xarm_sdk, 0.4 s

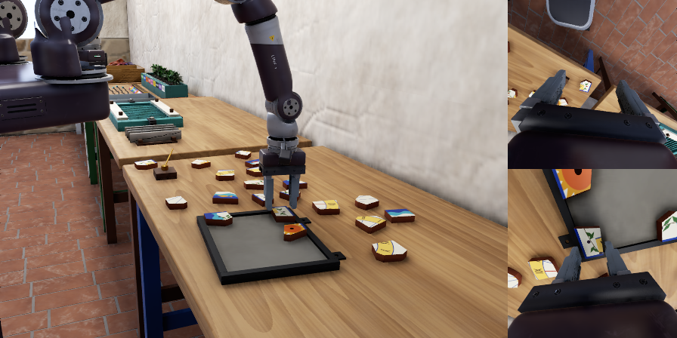R 445 -342 44, 0 0 -100, -84 55 0, 46. L 297 237 239, -1 0 -100, 0 100 0, 94. Base. Camera -313 -1026 431, 67 68 -29, 72 -70 1
right.set_servo_cartesian([444.9, -341.8, 43.7, 179.9, -0.1, -123.3])
right.set_gripper_position(413)
left.set_servo_cartesian([297.0, 237.5, 238.7, -180.0, -0.4, -180.0])
left.set_gripper_position(850)
base.move(0.0, 0.0, 0.0)

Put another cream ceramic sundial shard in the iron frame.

right.set_servo_cartesian([444.7, -342.4, 52.9, 179.9, -0.1, -123.3])
left.set_servo_cartesian([296.9, 237.4, 238.7, -179.9, -0.4, -180.0])
